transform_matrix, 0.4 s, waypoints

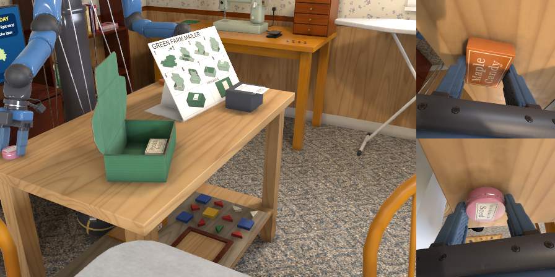R 366 -750 780, 6 -37 -93, 99 15 0, 55. L 383 81 780, -14 -35 -93, 93 -37 0, 55. Base. Camera 1443 -1456 1343, -44 79 -42, 87 49 -1
right matrix: -0.140 0.988 0.058 0.366 0.917 0.152 -0.370 -0.750 -0.374 0.001 -0.927 0.780; gripper: 0.055
left matrix: 0.345 0.928 -0.139 0.383 0.861 -0.372 -0.347 0.081 -0.374 -0.001 -0.928 0.780; gripper: 0.055
base: 0.000 0.000 0.000

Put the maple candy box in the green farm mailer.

right matrix: -0.140 0.988 0.058 0.366 0.917 0.152 -0.369 -0.749 -0.373 0.002 -0.928 0.795; gripper: 0.053
left matrix: 0.345 0.928 -0.140 0.383 0.861 -0.372 -0.346 0.080 -0.373 -0.002 -0.928 0.793; gripper: 0.052
